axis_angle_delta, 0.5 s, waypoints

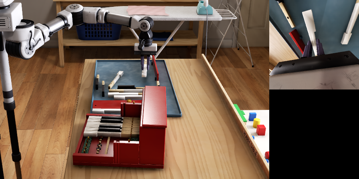R 811 180 70, 1 0 -100, -99 10 -1, 15. Base. Camera 654 -1842 843, 5 91 -40, 100 -5 1

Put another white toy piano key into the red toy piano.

position: -8.9 -16.4 7.4; rotation: 0.00 0.01 -1.00 25.0; gripper: 0.9
base: 0.0 0.0 0.0
